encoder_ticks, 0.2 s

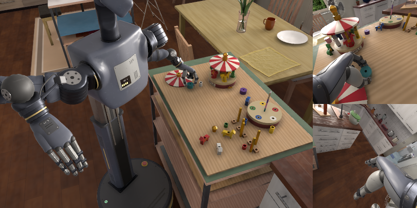R joints 67 124 -35 132 112 -71 20, 304 -408 1329, 0 0 -100, 100 0 0, 96, tips 15 -12 123, 21 106 124, 4 106 125, -13 107 122, -28 104 102. L joints -55 -1 62 109 83 -49 -20, 88 513 904, 31 -28 -91, -67 -74 0, 32, tips 15 -22 124, 24 -68 125, 7 -70 125, -10 -40 63, -21 -39 57. Torso joints 845. Base. Camera 796 -569 1903, -51 54 -67, 76 65 -5
2814,3455,1646,3551,3321,1238,2273,96,15,-12,123,21,106,124,4,106,125,-13,107,122,-28,104,102,1422,2031,2751,3288,2990,1490,1826,32,15,-22,124,24,-68,125,7,-70,125,-10,-40,63,-21,-39,57,845,0,0,2048

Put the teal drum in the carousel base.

2813,3454,1648,3551,3321,1238,2275,96,15,-12,123,21,106,124,4,106,125,-13,107,122,-28,104,102,1409,2064,2757,3347,2958,1472,1914,18,16,-39,121,23,-59,123,6,-60,122,-10,-40,61,-20,-39,55,845,0,0,2048
